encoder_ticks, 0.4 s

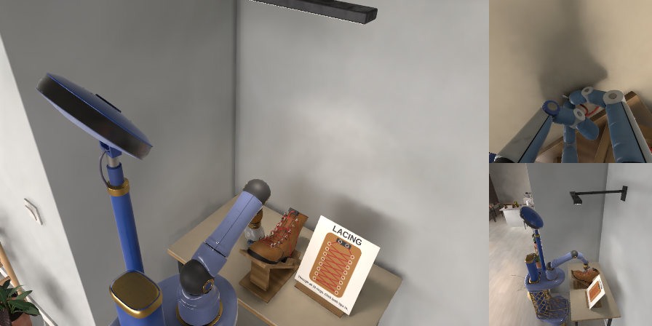R joints 4 56 26 98 137 -38 -57, 527 104 803, 0 -7 -100, 24 -97 7, 13, tips 0 27 97, 8 3 133, -8 3 133. Torso joints 580. Base. Camera -517 -618 2174, 65 50 -57, 62 -79 2
2097,2686,2339,3160,3604,1616,1403,13,0,27,97,8,3,133,-8,3,133,580,0,0,2048

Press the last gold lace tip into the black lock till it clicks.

2087,2698,2348,3130,3661,1615,1497,0,0,27,98,3,2,131,-3,2,131,580,0,0,2048
